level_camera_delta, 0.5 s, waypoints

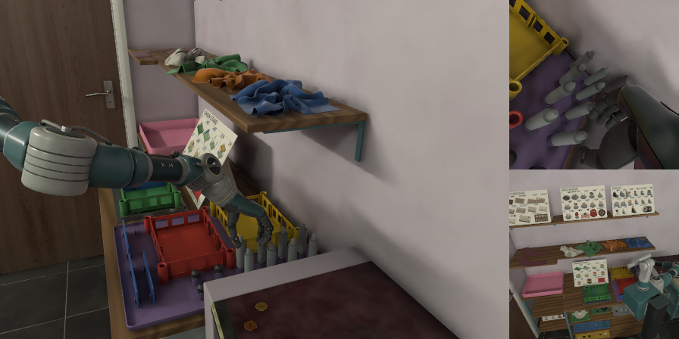R -8 539 838, 7 99 -15, 93 -1 38, 41, tips 15 19 124, 21 75 125, 4 75 125, -13 75 122, -27 77 109. Base. Camera 679, 0 38 92, 100 -1 0

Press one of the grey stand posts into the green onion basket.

R500548498500500500485t500507500i500491500m500491500r500489500l500493500 B500500500
